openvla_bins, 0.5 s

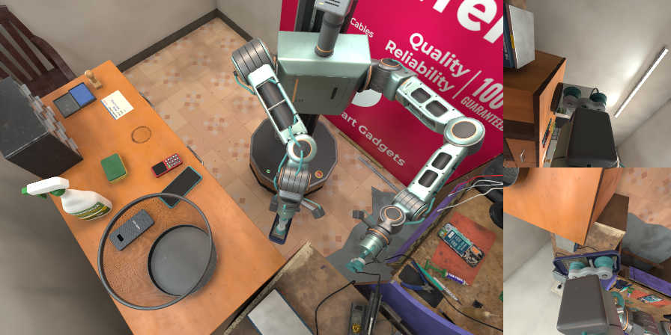R 92 171 829, -9 75 66, 33 -60 73, 0. L 280 276 768, -70 64 -32, 5 -40 -91, 40. Camera 1821, -1 -41 -91

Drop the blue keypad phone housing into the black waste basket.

77 109 49 112 117 131 0 128 128 128 128 128 128 255
